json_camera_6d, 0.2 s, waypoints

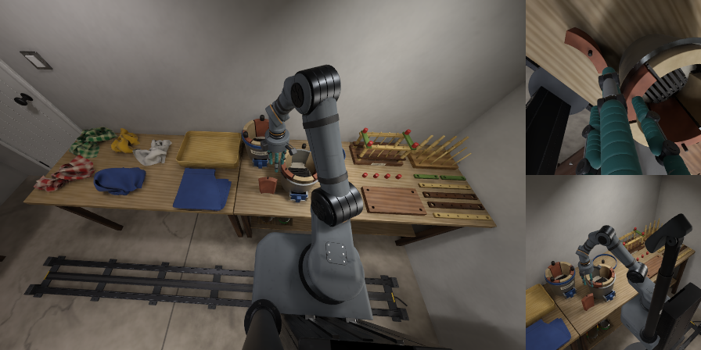R 68 -52 867, 5 57 82, 6 -82 57, 49. Base. Camera 950, 0 -54 -84
{"arm": {"position": [0.068, -0.052, 0.867], "rotation": [-0.997, -0.018, 0.076, 0.058, -0.822, 0.566], "gripper": 0.049}, "base": [0.000, 0.000, 0.000]}

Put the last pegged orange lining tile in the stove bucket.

{"arm": {"position": [0.038, -0.031, 0.905], "rotation": [-0.998, -0.036, 0.045, 0.056, -0.790, 0.610], "gripper": 0.049}, "base": [0.000, 0.000, 0.000]}
